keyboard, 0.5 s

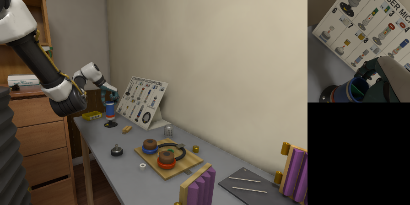R -255 265 950, 0 100 0, 72 0 70, 43, tips 15 17 124, 24 75 126, 6 75 126, -10 41 65, -22 39 59. Base. Camera 402, 0 26 97, 100 -2 0

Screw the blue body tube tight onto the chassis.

> x18 thumb 4 31 -14 index -2 -18 -6 middle 0 -17 -7 ring 0 0 -5 little 0 1 -4
